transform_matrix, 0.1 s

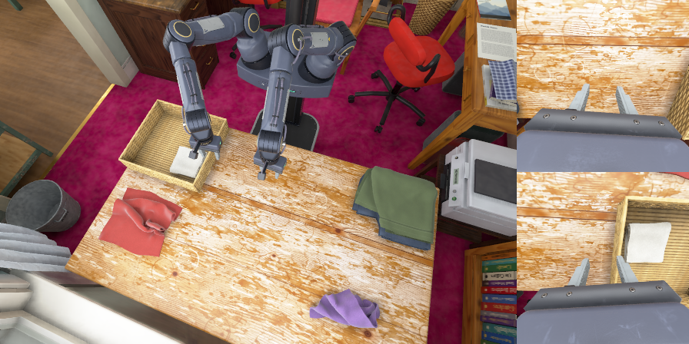R 617 -156 939, 3 -1 -100, 12 -99 2, 50. L 614 96 933, 3 1 -100, -9 -100 -2, 49. Base. Camera 1000 219 1837, -38 -17 -91, -33 94 -4
right matrix: 0.992 0.122 0.035 0.617 0.122 -0.992 -0.014 -0.156 0.033 0.018 -0.999 0.939; gripper: 0.050
left matrix: 0.996 -0.087 0.026 0.614 -0.087 -0.996 0.013 0.096 0.024 -0.015 -1.000 0.933; gripper: 0.049
base: 0.000 0.000 0.000

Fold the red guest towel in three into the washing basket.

right matrix: 1.000 0.007 0.001 0.622 0.007 -1.000 -0.004 -0.140 0.001 0.004 -1.000 0.933
left matrix: 1.000 -0.008 0.002 0.622 -0.008 -1.000 0.000 0.090 0.002 0.000 -1.000 0.933
